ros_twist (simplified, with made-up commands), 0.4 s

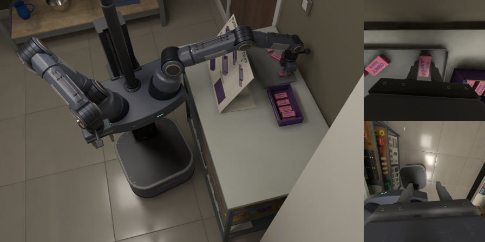R 317 -226 283, 0 0 -100, 0 -100 0, 60. L 212 781 21, 0 0 -100, 95 -30 0, 29. Base. Camera 1081 -146 1545, -48 17 -86, 43 90 -6

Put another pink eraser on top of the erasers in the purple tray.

right_twist: {linear: {x: 0.000, y: 0.000, z: 0.000}, angular: {x: 0.00, y: 0.00, z: 0.00}}
right_gripper: {position: 0.060}
left_twist: {linear: {x: 0.049, y: -0.035, z: 0.147}, angular: {x: 0.01, y: 0.00, z: 0.00}}
left_gripper: {position: 0.018}
cmd_vel: {linear: {x: 0.000, y: 0.000}, angular: {z: 0.000}}
